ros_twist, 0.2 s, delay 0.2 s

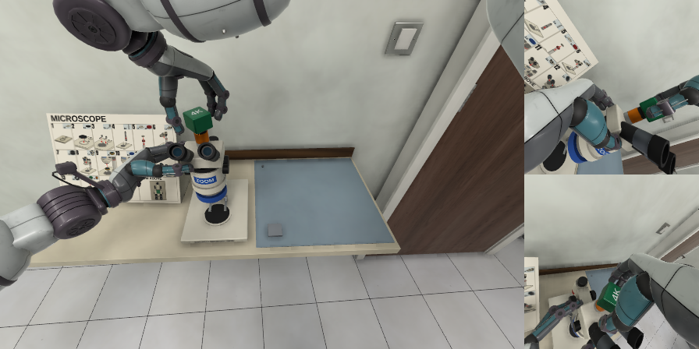R 709 120 1096, 1 0 -100, 68 -73 0, 77, tips 22 9 153, 34 106 154, 9 107 154. L 684 166 997, 16 -99 0, -98 -16 13, 74, tips 18 -20 156, 33 -110 157, 9 -118 154. Base. Head -3 43. Camera 232 -4 1353, 73 -4 -68, -5 -100 0

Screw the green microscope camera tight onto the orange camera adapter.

right_twist: {linear: {x: 0.004, y: -0.001, z: 0.000}, angular: {x: -0.01, y: 0.00, z: 1.73}}
right_gripper: {position: 0.077}
right_thumb: {thumb_x: 0.000, thumb_y: 0.000, thumb_z: 0.000}
right_index: {index_x: 0.000, index_y: 0.000, index_z: 0.000}
right_middle: {middle_x: 0.000, middle_y: 0.000, middle_z: 0.000}
left_twist: {linear: {x: 0.000, y: 0.000, z: 0.000}, angular: {x: 0.00, y: 0.00, z: 0.00}}
left_gripper: {position: 0.059}
left_thumb: {thumb_x: 0.000, thumb_y: 0.000, thumb_z: 0.000}
left_index: {index_x: 0.000, index_y: 0.000, index_z: 0.000}
left_middle: {middle_x: 0.000, middle_y: 0.000, middle_z: 0.000}
cmd_vel: {linear: {x: 0.000, y: 0.000}, angular: {z: 0.00}}
head: {pan: 0.00, tilt: 0.00}
